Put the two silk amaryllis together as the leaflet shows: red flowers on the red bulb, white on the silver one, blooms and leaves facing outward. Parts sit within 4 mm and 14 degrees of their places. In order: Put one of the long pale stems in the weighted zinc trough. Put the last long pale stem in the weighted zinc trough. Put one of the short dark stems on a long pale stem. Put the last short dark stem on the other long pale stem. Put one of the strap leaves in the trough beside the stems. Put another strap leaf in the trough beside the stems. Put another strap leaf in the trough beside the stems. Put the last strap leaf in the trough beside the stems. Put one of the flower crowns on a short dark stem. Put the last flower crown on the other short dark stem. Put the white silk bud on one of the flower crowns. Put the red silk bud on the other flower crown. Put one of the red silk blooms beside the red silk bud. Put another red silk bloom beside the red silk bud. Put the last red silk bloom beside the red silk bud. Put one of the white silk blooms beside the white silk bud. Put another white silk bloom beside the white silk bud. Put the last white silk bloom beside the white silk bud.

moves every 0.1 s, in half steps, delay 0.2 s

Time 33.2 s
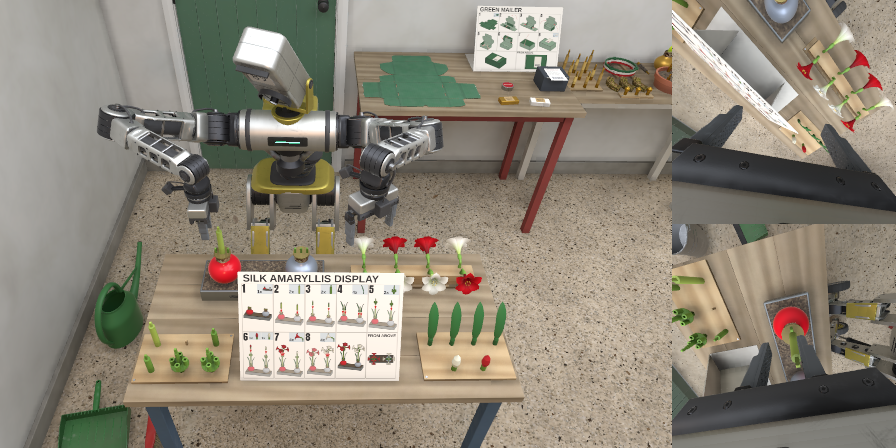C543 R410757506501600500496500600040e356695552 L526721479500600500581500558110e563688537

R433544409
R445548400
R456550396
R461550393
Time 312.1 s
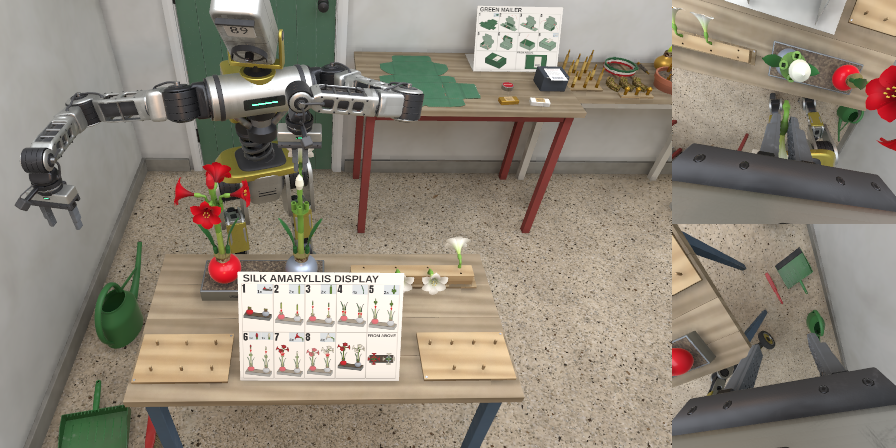C543 R323749509500600500401500514064e324702581 L482715530500600501400500497011e549673551

L499518473
L499520482
L500522491
L499522498
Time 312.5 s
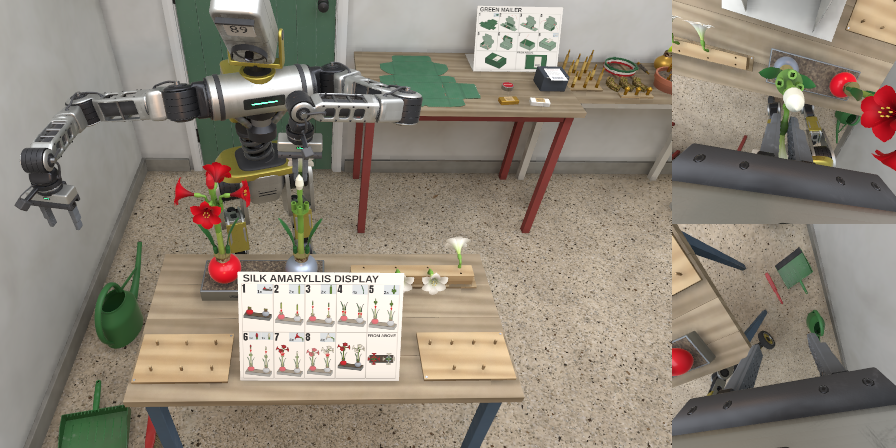C543 R323749509500600500401500514064e324702581 L482718525499600500400499497011e548676550

L500522500
L500522500
L500520500
L500514500
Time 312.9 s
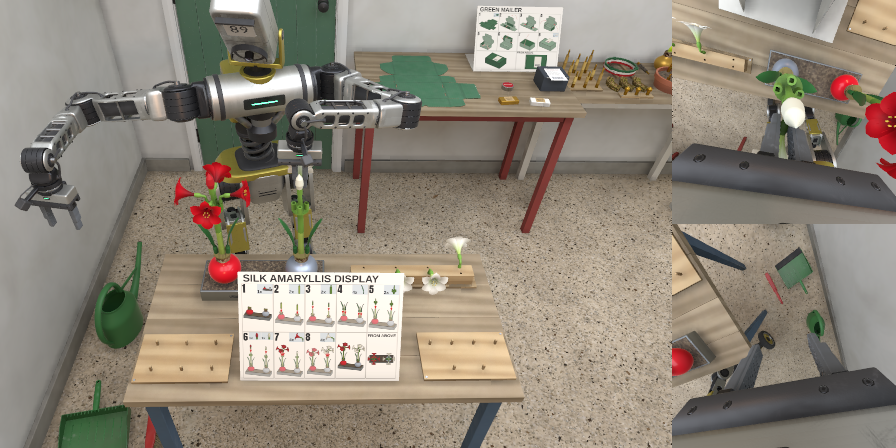C543 R323749509500600500401500514064e324702581 L481724524499600500400499497011e549679550

L500508500
hold
hold
hold
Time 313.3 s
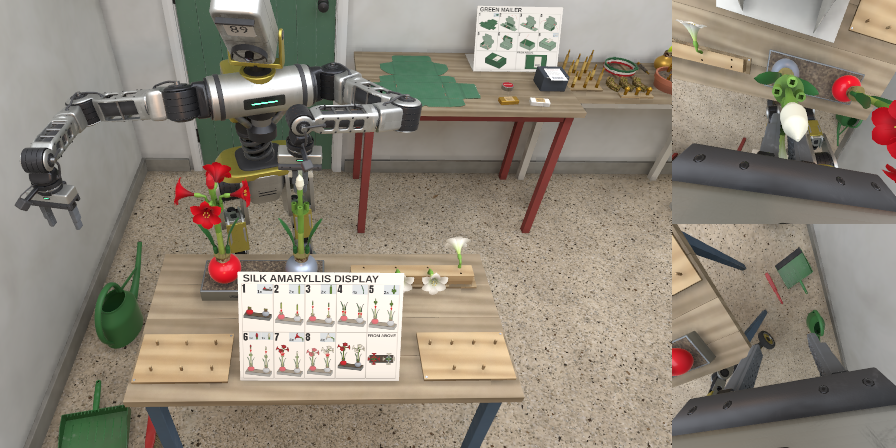C543 R323749509500600500401500514064e324702581 L481726524499600500400499497011e549680550

L500498500500500500526
hold
L500500500
hold
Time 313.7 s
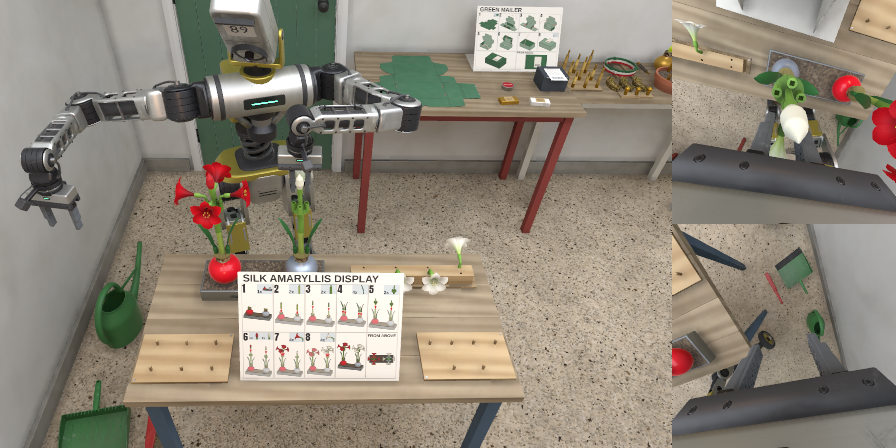C543 R323749509500600500401500514064e324702581 L481725524499600500400499497037e549680550

L500492500
L500476500
L500456500
L500442500
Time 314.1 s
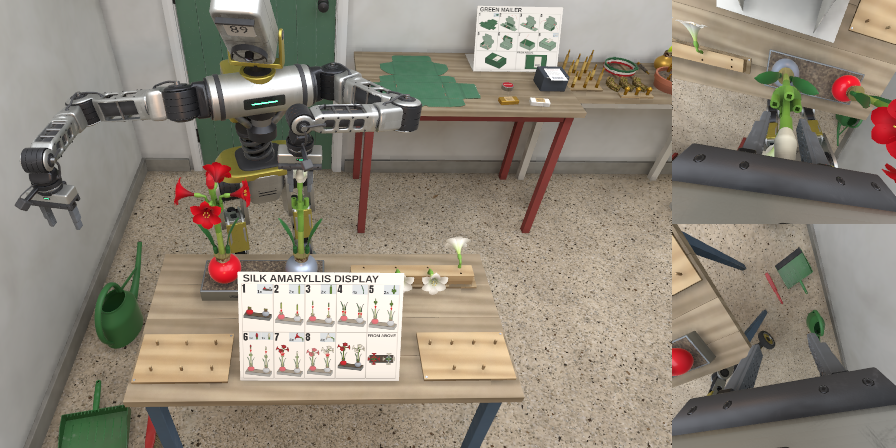C543 R323749509500600500401500514064e324702581 L481723524499600500400499497037e549679550

L502436499500496500500e493462504
L502440499500490500500e494460506
L509454491500474500500
L521476479500452500500
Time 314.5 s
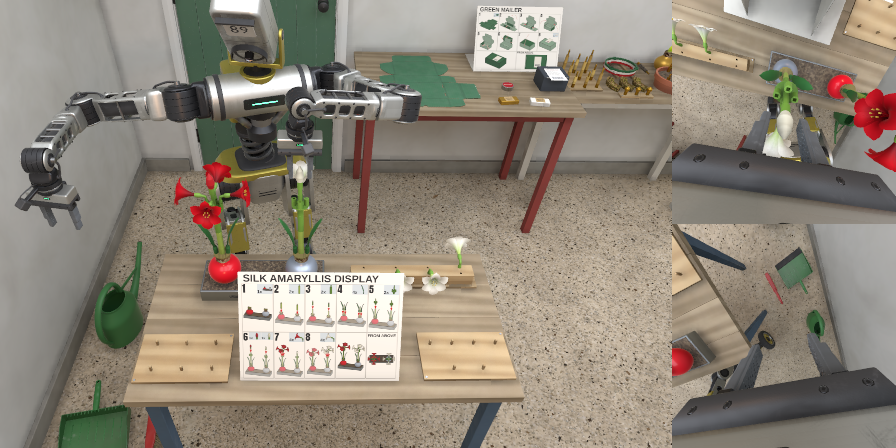C543 R323749509500600500401500514064e324702581 L482709524499600500400499491037e548672550

L535498472499434498495
L546514467499428498500
L553526468499426498500
L559538470499426498500e530510525
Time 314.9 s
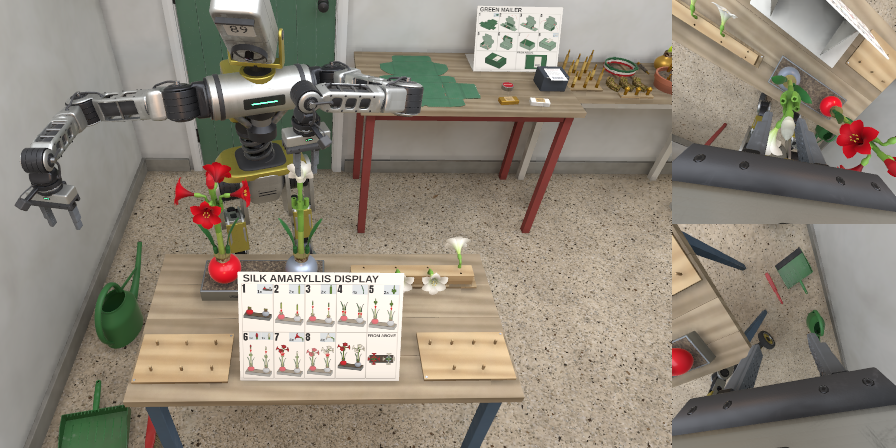C543 R323749509500600500401500514064e324702581 L488709518499600499412499452032e550670553

L562548475499426498500e531514526
L566556479499424498500e534522529
L566564484499424498500e534528529
L568570487499426498500e533530530
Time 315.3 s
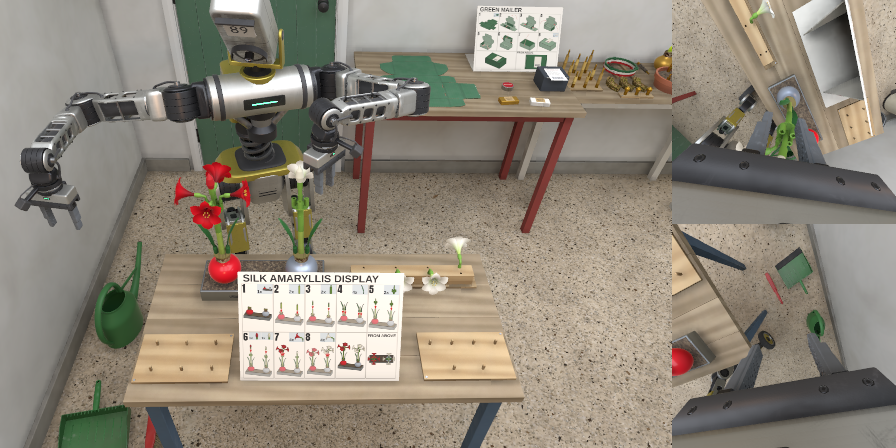C543 R323749509500600500401500514064e324702581 L501719513501600499451500413032e557674558

L570574491499426498500
L571578495499426498500
L571582497501426497500
L571586500501424497500
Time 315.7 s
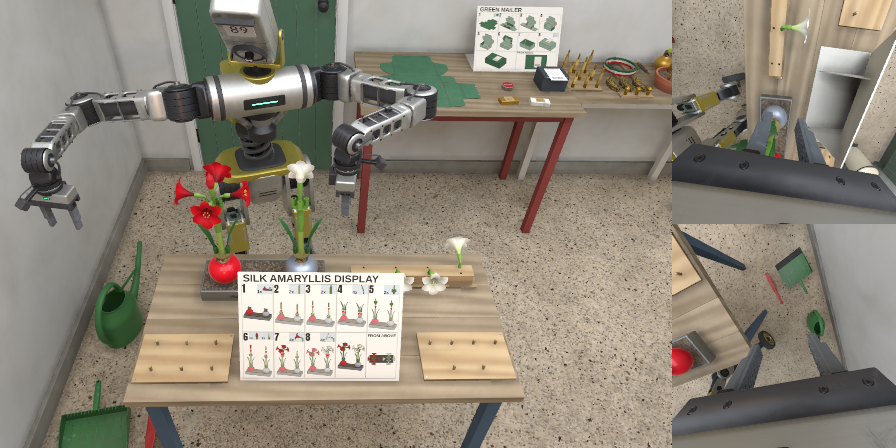C543 R323749509500600500401500514064e324702581 L518737511503600500511500401032e563681565

L572590501501424497500
L573592503499426498500e518532529
L574594505500426500500
L571592504502426499500
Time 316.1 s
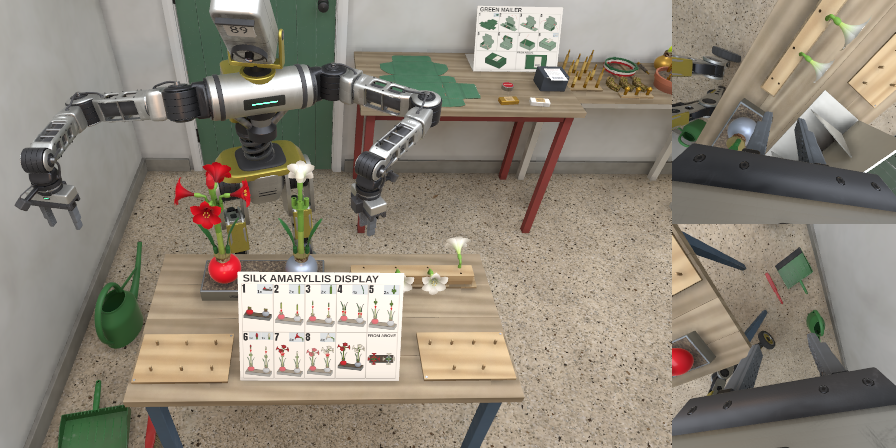C543 R323749509500600500401500514064e324702581 L534756511503600502562500421032e567689571

L569592505502426499500
L568590503501426497500
L561582503502428499500
L548570501500434500500e497524502
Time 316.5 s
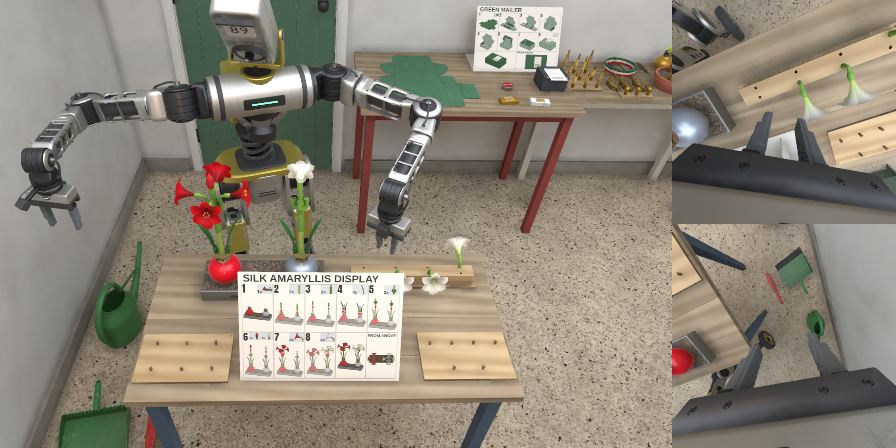C543 R323749509500600500401500514064e324702581 L548776512502600506594500465032e569698574

L532552500500446500500
L519532501500460500500
L507516501500476500500
L502504499499490498500
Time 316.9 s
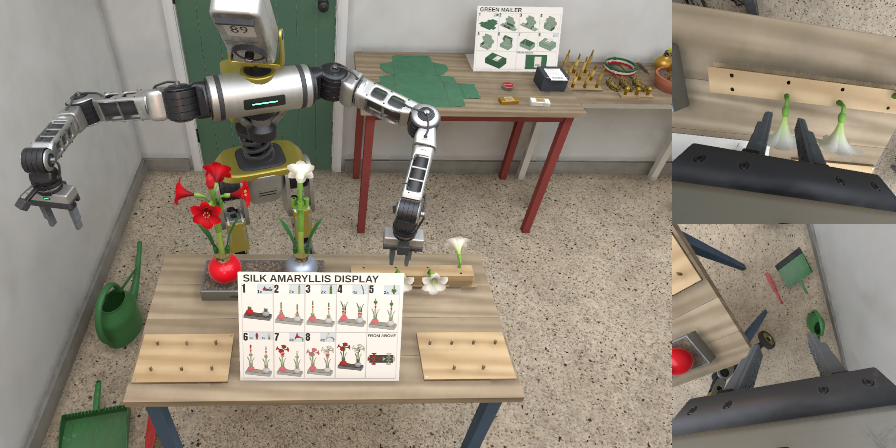C543 R323749509500600500401500514064e324702581 L555786513499600506600501501032e568702574

hold
hold
hold
L500512500
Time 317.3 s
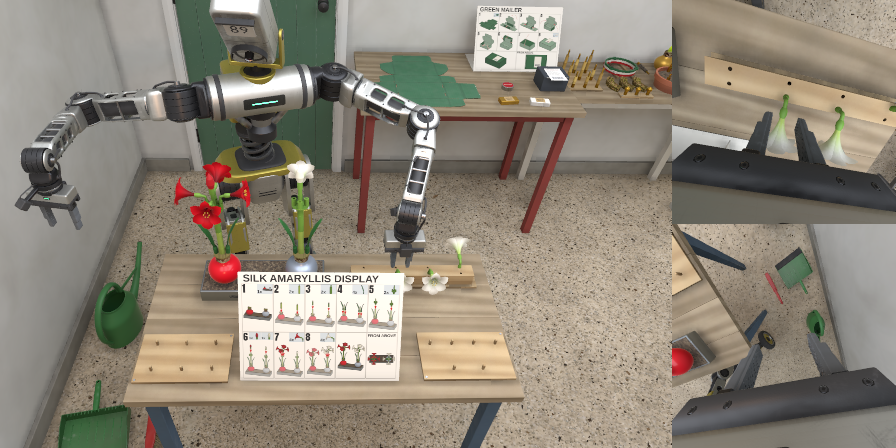C543 R323749509500600500401500514064e324702581 L555786512500600506600500504032e568703574

L500526500
L499536503
L501536502
L501532502
L501526502
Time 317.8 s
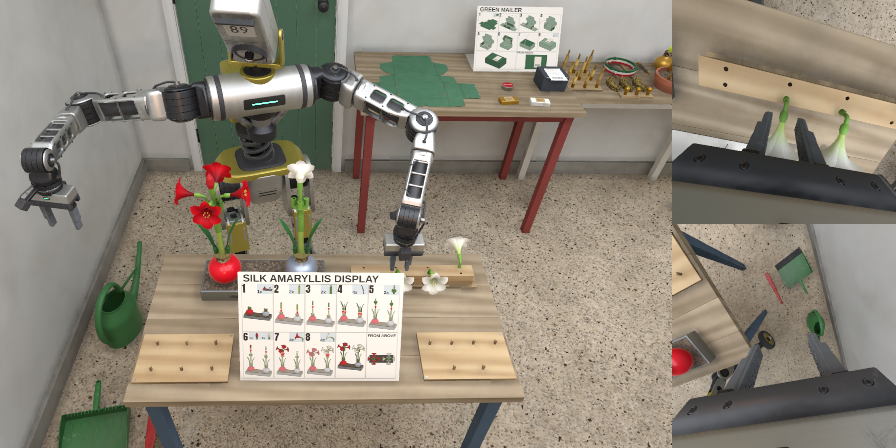C543 R323749509500600500401500514064e324702581 L555792513500600506600500503032e566706573

L499518503
L500512500
L500506500
hold
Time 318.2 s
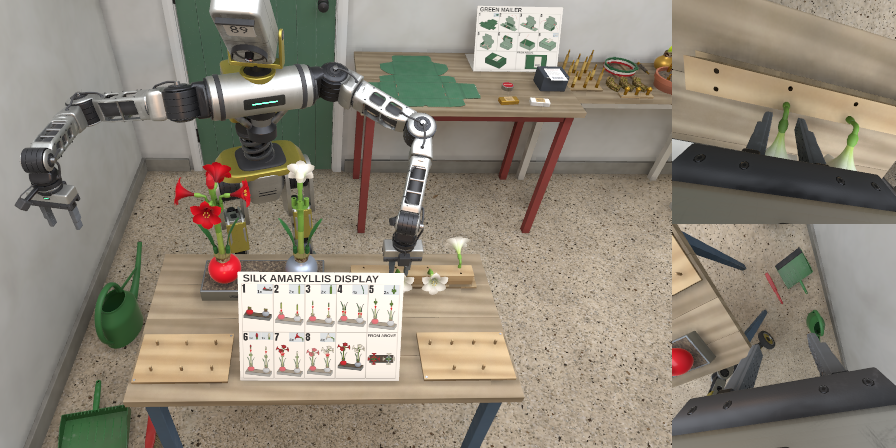C543 R323749509500600500401500514064e324702581 L555797513500600506600500503032e565708573

hold
L500500500500500500468
hold
hold
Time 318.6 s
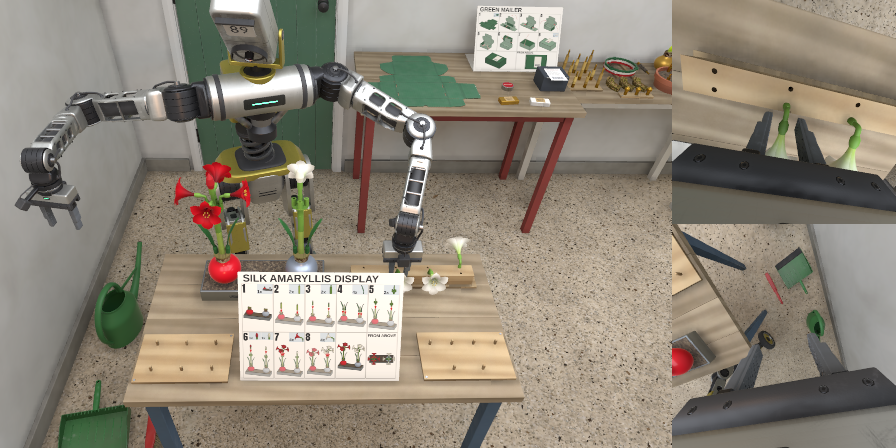C543 R323749509500600500401500514064e324702581 L555797513500600506600500503015e565708573

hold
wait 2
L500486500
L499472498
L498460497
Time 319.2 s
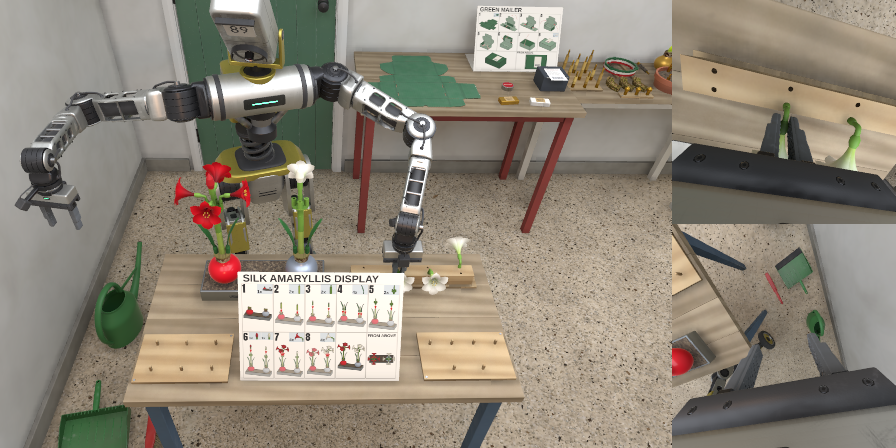C543 R323749509500600500401500514064e324702581 L555797513500600506600500503011e566708573

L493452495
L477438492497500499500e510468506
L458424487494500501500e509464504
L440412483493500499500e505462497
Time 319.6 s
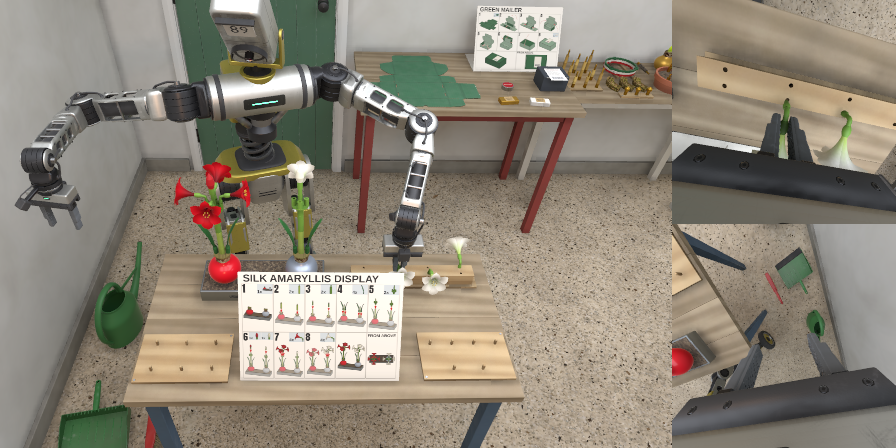C543 R323749509500600500401500514064e324702581 L553786512500600505600499503011e568703574

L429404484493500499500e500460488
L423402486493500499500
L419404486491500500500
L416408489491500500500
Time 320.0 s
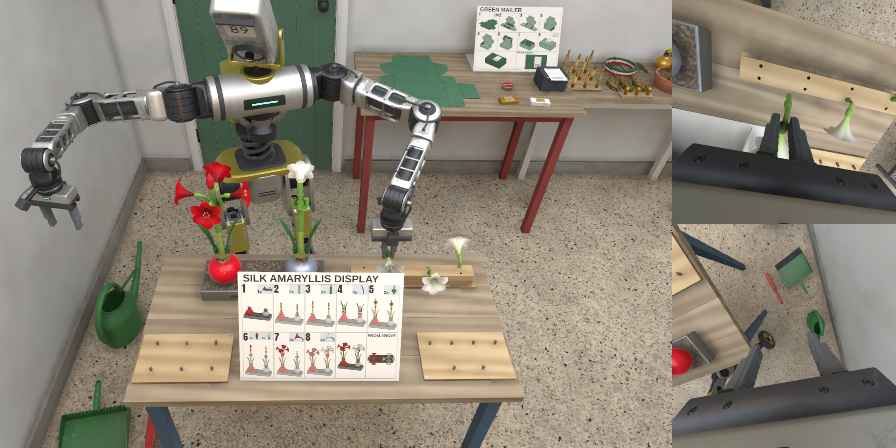C543 R323749509500600500401500514064e324702581 L538766508501600499600499503012e568695573

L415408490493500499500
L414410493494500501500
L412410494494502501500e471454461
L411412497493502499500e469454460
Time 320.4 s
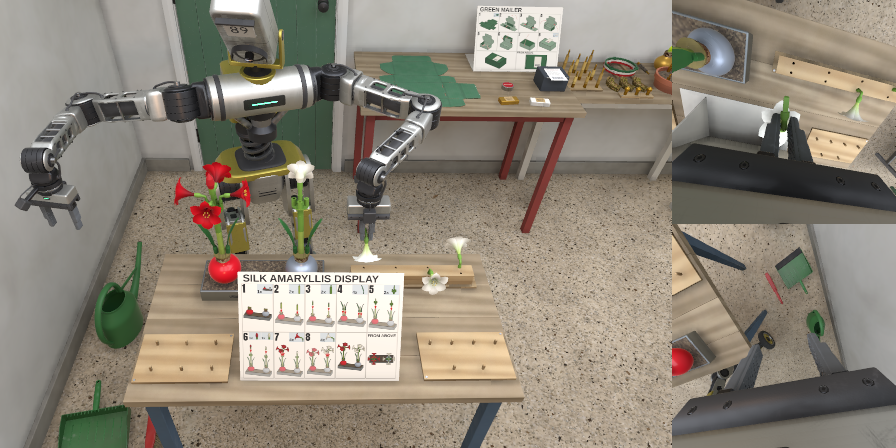C543 R323749509500600500401500514064e324702581 L520746506501600493600499504011e565688567

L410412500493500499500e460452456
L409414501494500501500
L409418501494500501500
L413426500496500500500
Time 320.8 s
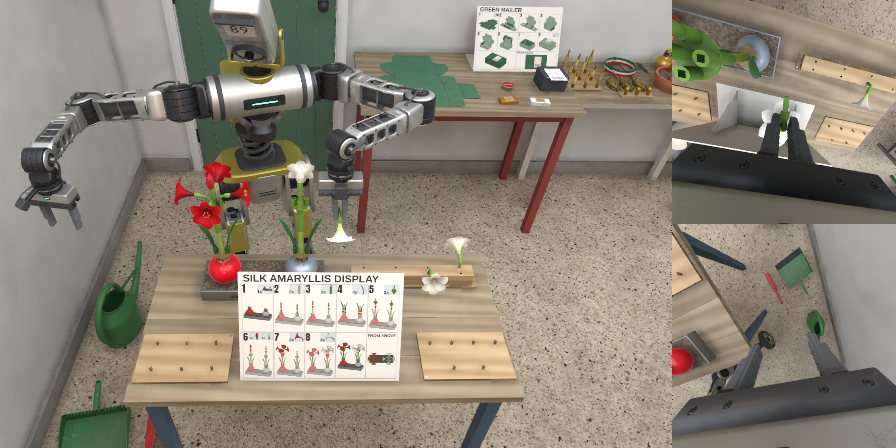C543 R323749509500600500401500514064e324702581 L501727506501599487600499503011e557677558

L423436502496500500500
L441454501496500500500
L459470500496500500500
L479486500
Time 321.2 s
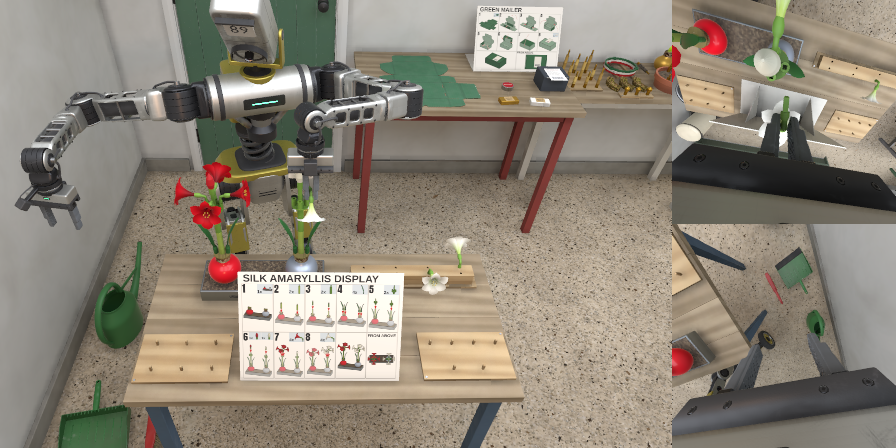C543 R323749509500600500401500514064e324702581 L485713506502599484600499503011e546669550

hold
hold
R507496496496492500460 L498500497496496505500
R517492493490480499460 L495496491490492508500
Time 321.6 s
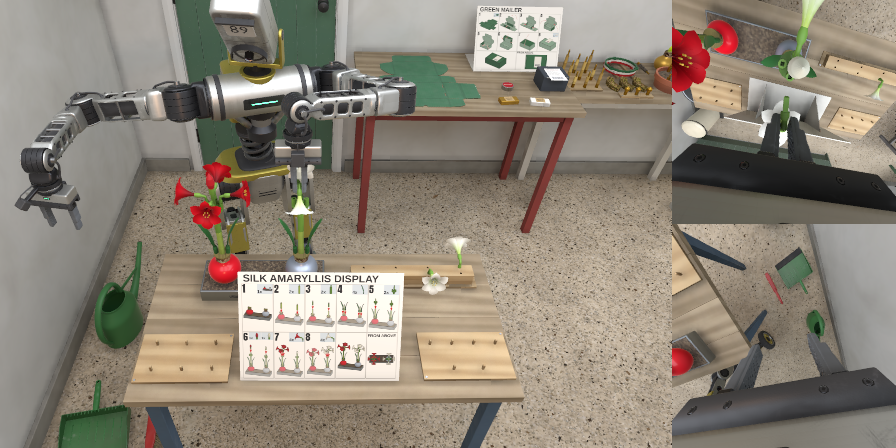C543 R323749509500600500401500514064e324702581 L482711506502599483600499503011e544668549

R543478483485468497460 L495494487487488510500
R570464473480458497500e502510499 L494492485484486511500
R591454463476452495500e500510488 L493490479481482515500
R604448460477450492500e498506476 L490486474477480517500
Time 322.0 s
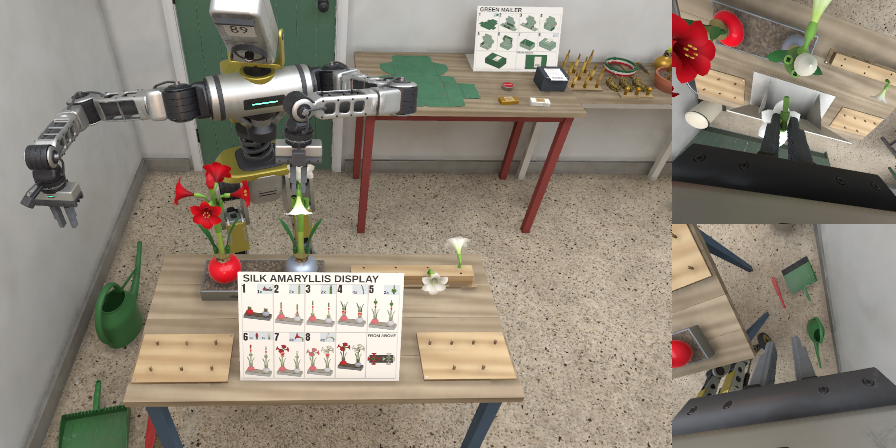C543 R329746506502600492400502497022e325703582 L481711504498597476599505510011e546669550

R610446459478452489500e497502465 L488482470471476518500
R611446461480454488500 L488480466469474518500
R611446461483456486500 L488478466466472517500
R611444461482456485500 L489476465465472515500
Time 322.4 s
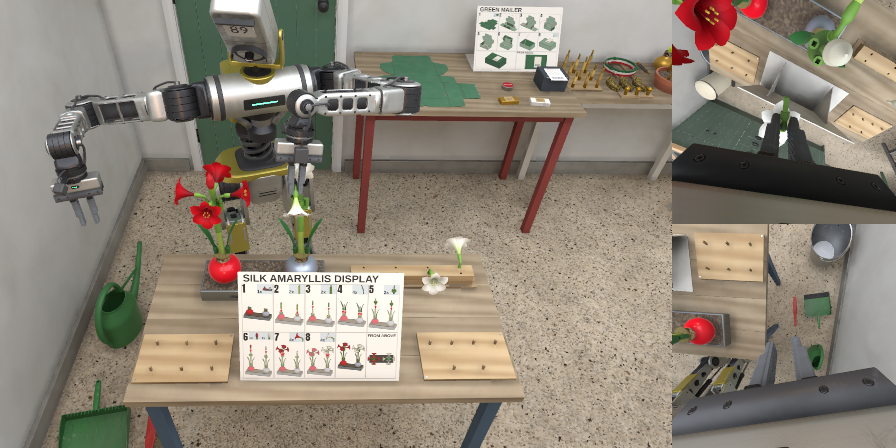C543 R354733497515596477410504457022e324703575 L479707497491589454594522525011e548669552

R612444463484456484500 L489476465465474515500e493490499
R613444464486454483500 L489476465466474512500
R613444464488456482500 L490474466464472509500
R611444465489458481500 L493472467463472507500
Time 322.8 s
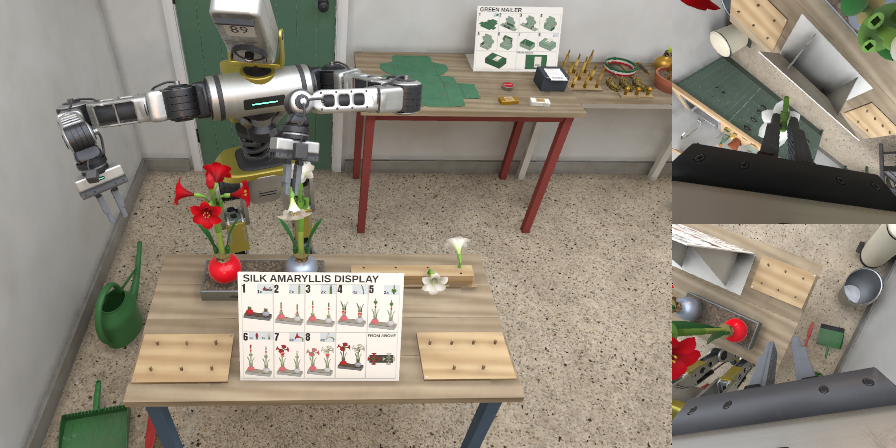C543 R378722489534591474429506430022e324697561 L476702490494573432585540535011e547667552

R610444468490458478500 L494472469463472507500
R610444468490456478500 L495474471463474504500
R610444468493456479500 L495476475465476503500
R610444468495456478500e544446418 L497478479469476501500
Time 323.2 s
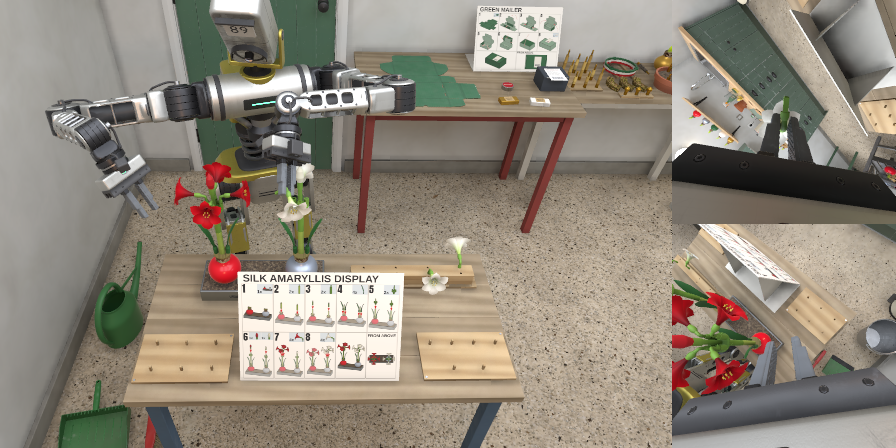C543 R402710483553583482456509411022e328688544 L475696483507552415575553539011e541667548

R611442470496456477500e552444421 L499482482472480499500
R610442471498456476500 L499484487477484499500
R609444474501454477500 L501490493483486498500
R607444475501454477500 L502494495487490498500
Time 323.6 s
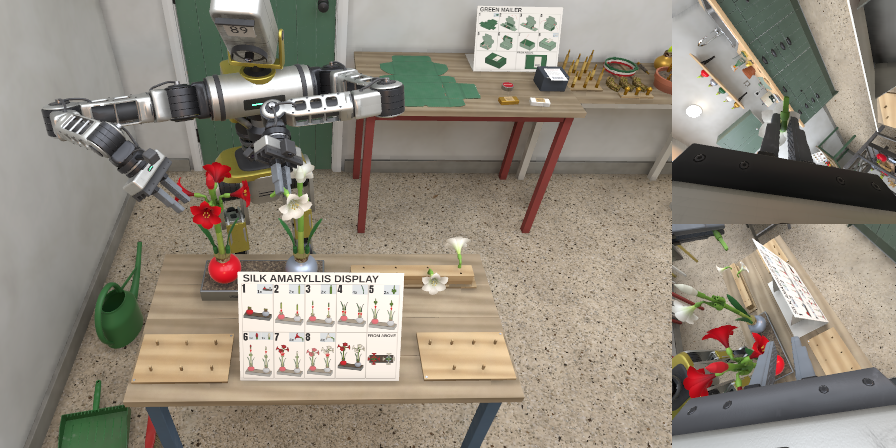C543 R426697476569572501489511401022e339676526 L475692479520534408569562538011e534666544

R599446477504452475500 L501496497493494499500
R588452481507452476500
R561468491505460481500
R538486499504472486500
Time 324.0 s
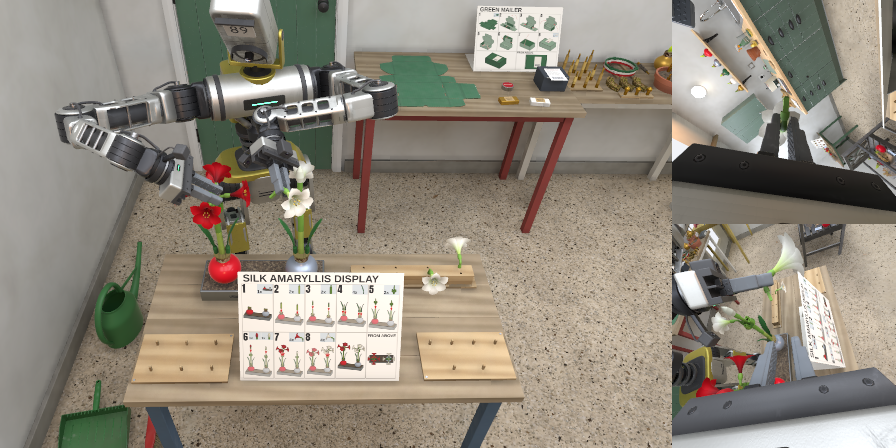C543 R447686472575559529527513405022e360671509 L475691479525528407568563538011e531666542

R531508510502486492500
R538524518
R538526520
R529522516
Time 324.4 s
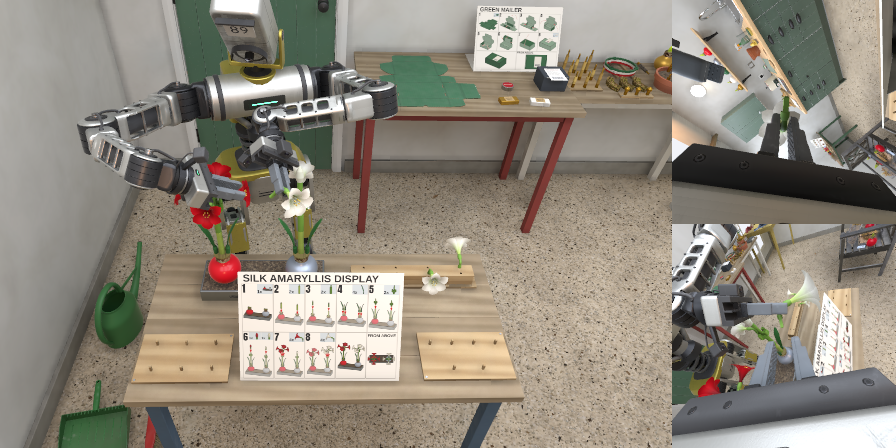C543 R455687474574554541540513409022e369673504 L475691479525528407568563538011e531666542

R516512507
R504504503
hold
hold
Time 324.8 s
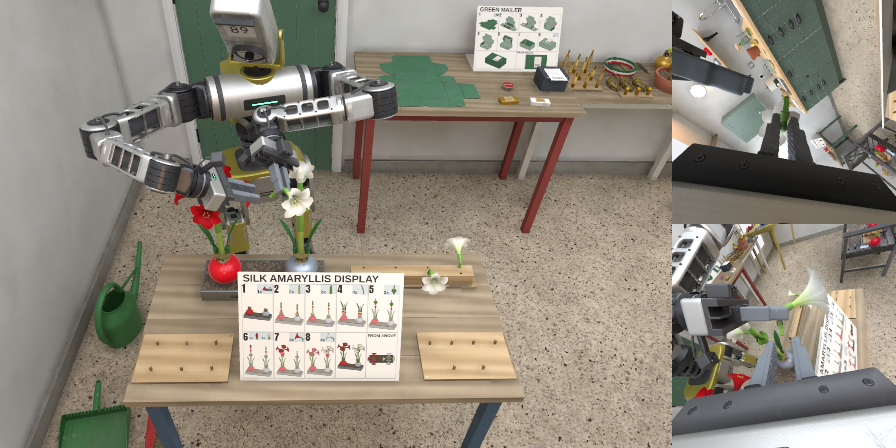C543 R460689476574554540540513409022e369674504 L475691479525528407568563538011e531666542

R506506506
R514514513e497498502
R524520519502502499500
R530520517
R528522517502500499500
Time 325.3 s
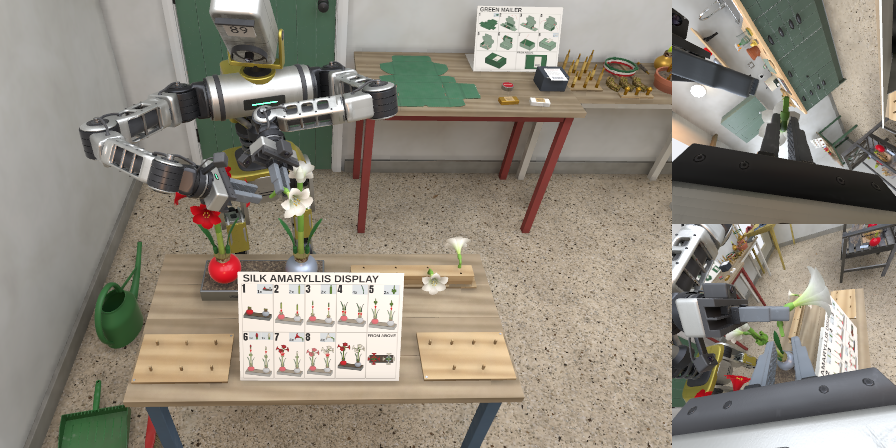C543 R462691477574554540540513409022e369674504 L475691479525528407568563538011e532666542

R524518514
R518512508
R513508507
R510508506
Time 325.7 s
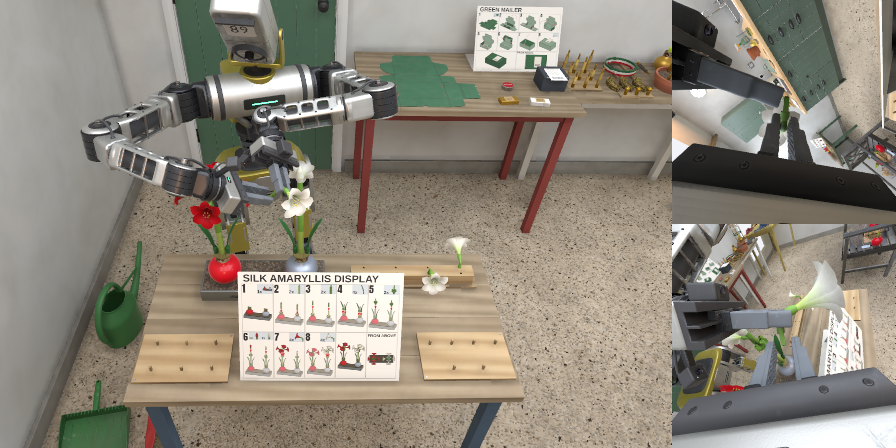C543 R467695481575553540540514409022e370676503 L475691479525528407568563538011e531666542

R507506505
hold
hold
R500500500500500500478
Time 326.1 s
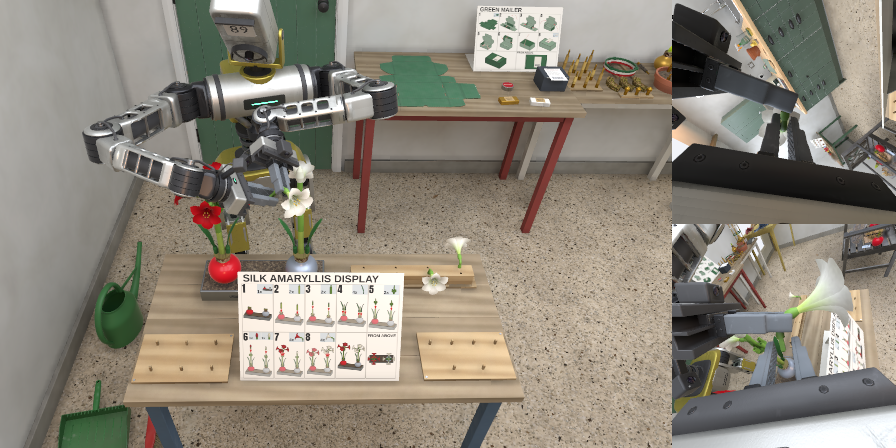C543 R469697482575553540539514409022e371676503 L475691479525528407568563538011e531666542

hold
hold
hold
hold
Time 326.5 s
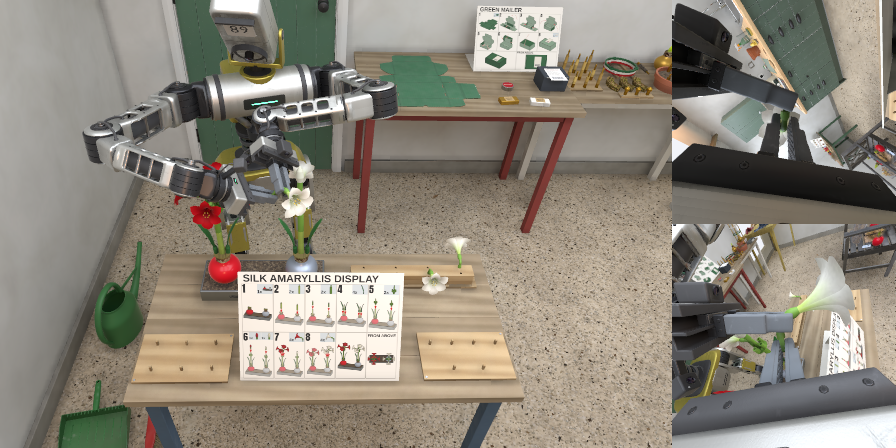C543 R469697482575553540540513409005e371676503 L475691479525528407568563538011e532666542

hold
L500500500499500498520
hold
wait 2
L500500500502504503500
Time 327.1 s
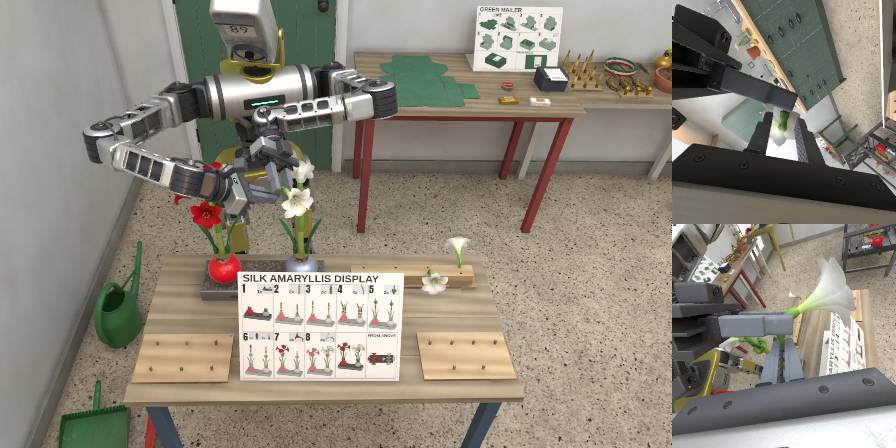C543 R469697482575553540539514409004e371676503 L475691479525528407568563537031e531666542

L501500497508510507500
L503502496518518513500e541500521
L504502495527528519500
L503500498534536524500
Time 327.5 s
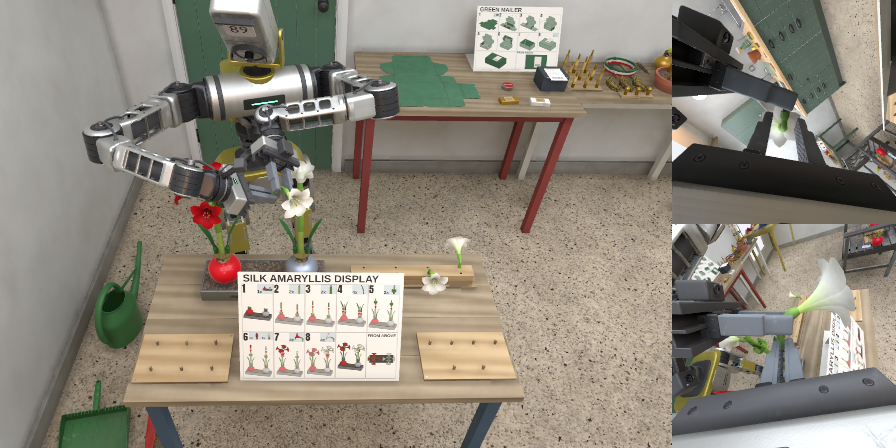C543 R469697482575553540539514409004e371676503 L475691478517535408567564537031e536667544

L504500500539544529500
L504498500543548531500
L505496502544548533500
L504494503544548533500
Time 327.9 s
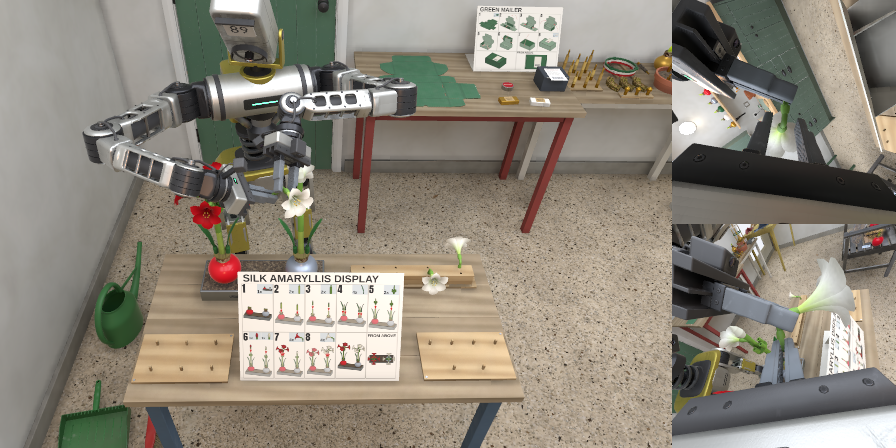C543 R469697482575553540539513409004e371676503 L476691478487556418565567535031e550671553

L505492504544548533500
L506492506540546530500
L504492507536542528500
L504492507529534523500
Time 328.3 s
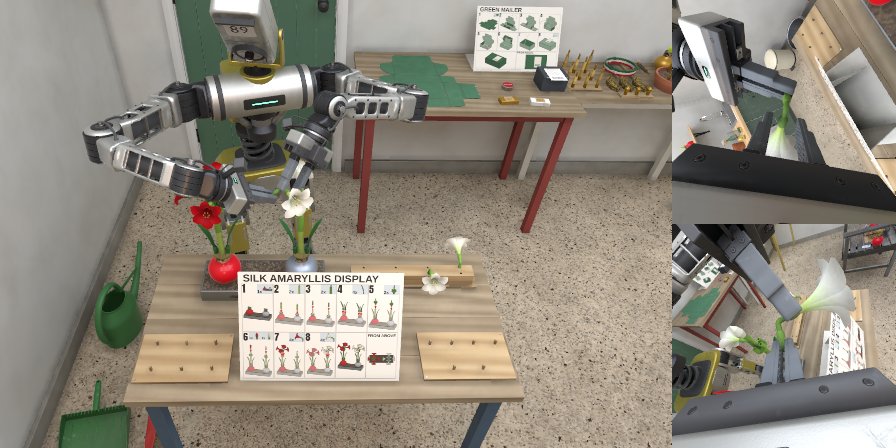C543 R469697482575553540539513409004e371676503 L477689478448569450561571536031e553679553

R500500500 L501494506520526516500
L500496504512516509500
L499498503506506503500
L501500502
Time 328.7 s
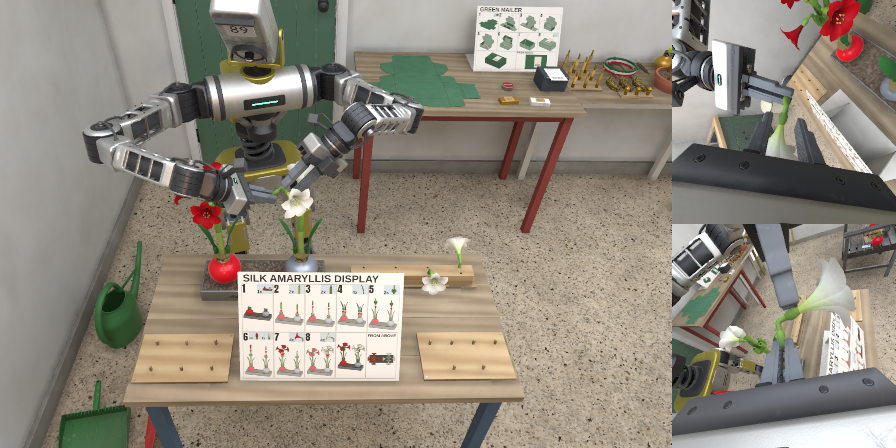C543 R469697482575553540539513409004e371676503 L478688480429567478558574536031e548682549

hold
hold
L494506497497502499500
L488510495
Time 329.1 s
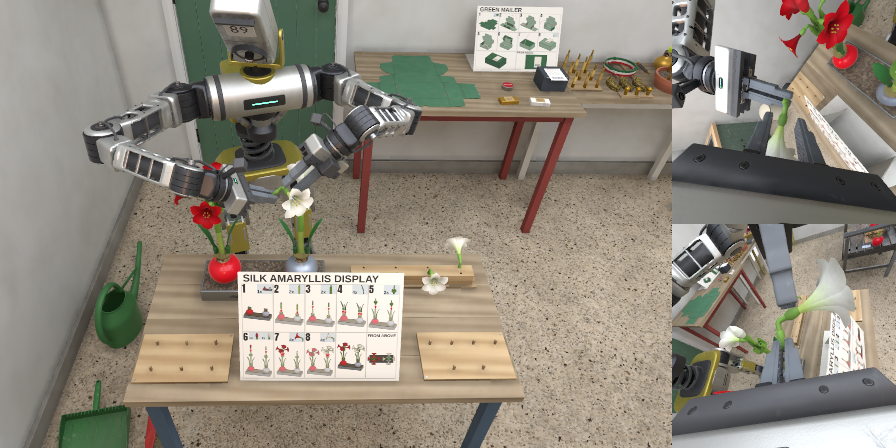C543 R469697482575553540539514409004e371676503 L478688480428567479558573536031e548682549

L486512496497502499500
L487510498
L488508500
L492506498500502500500
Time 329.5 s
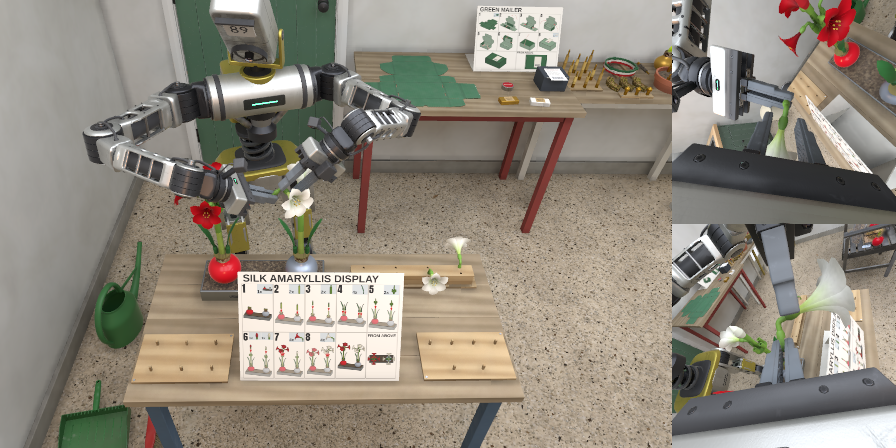C543 R469697482575553540539514409004e371676503 L475690479428567479559574534031e547683548

L496504497
hold
hold
L500500500500500500468
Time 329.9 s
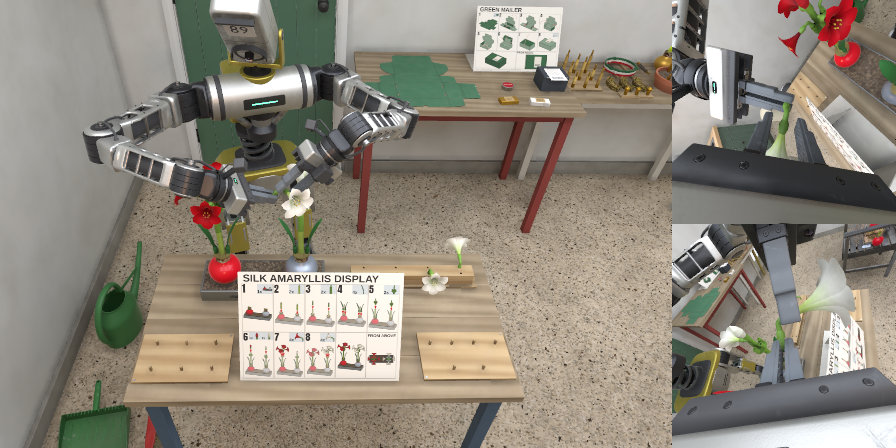C543 R469697482575553540539514409004e371676503 L475691479428567480559574533031e546684547

hold
hold
hold
hold
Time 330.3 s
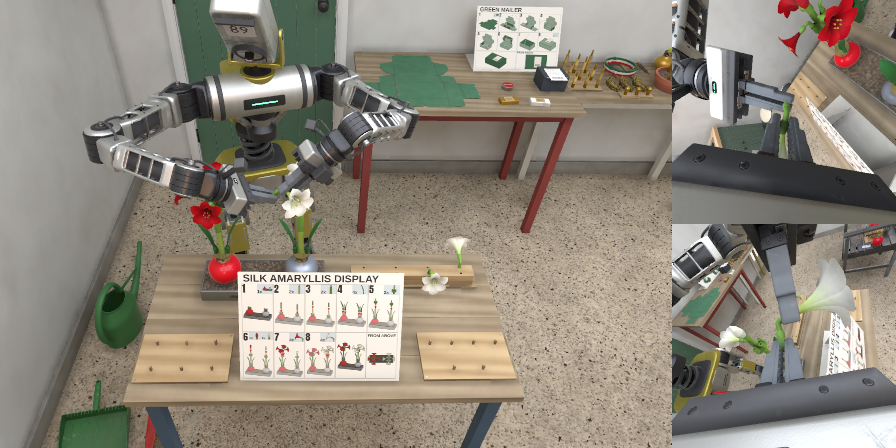C543 R469697482575553540539513409004e371676503 L475691479428567480559574533011e546684547

hold
R500500500500500500519
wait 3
R494496497
R483488491
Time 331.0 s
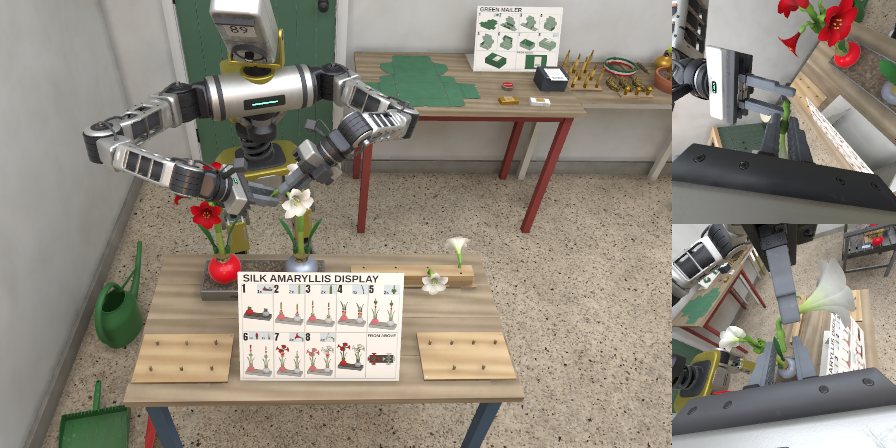C543 R469697482575553540539514409023e371676503 L475691479428567480559574533011e546684547

R468478484
R458470478
R449472474498508505500
R441482473494522515500e459476525
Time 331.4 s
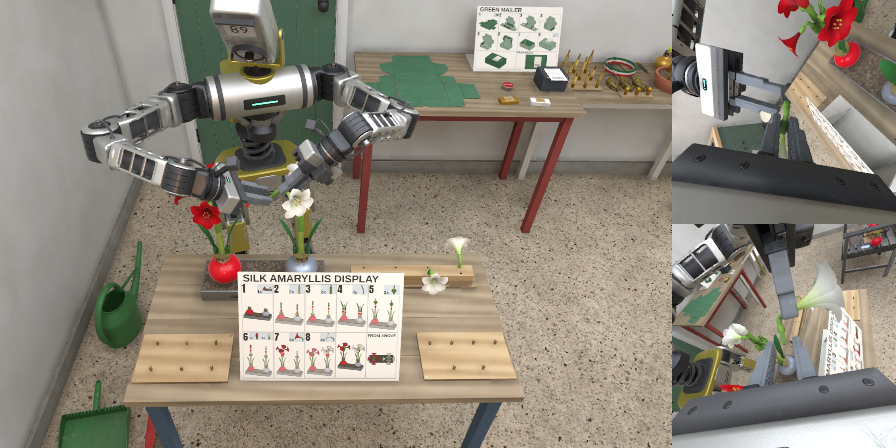C543 R463693479575553540539514409023e369675504 L474691479428567480559574533011e546684547

R425498476490538524500e433470544 L500502504500500496500
R402516477489552534500e419474556 L501506511500504488500
R387528478492558539500e419484564 L504514520501508477500
R379534480497560540500e430492560 L509524532501512465500e494468501
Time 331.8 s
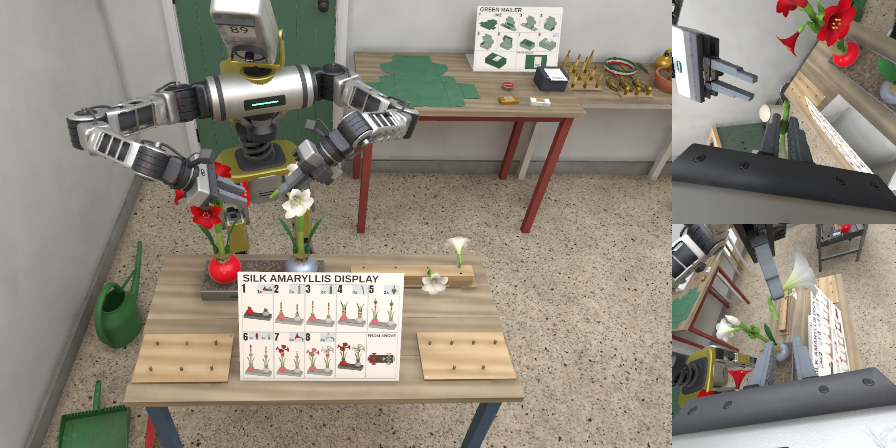C543 R447692473573567518513512402023e356670512 L475692480430569481562571533011e546683547

R377538484502560540500e442500555 L513536548501516456500e498464505
R376538487505558541500 L516544562499520448500
R375540489509558541500 L520550569497522442500
R376540491515560540500 L520550569495522438500
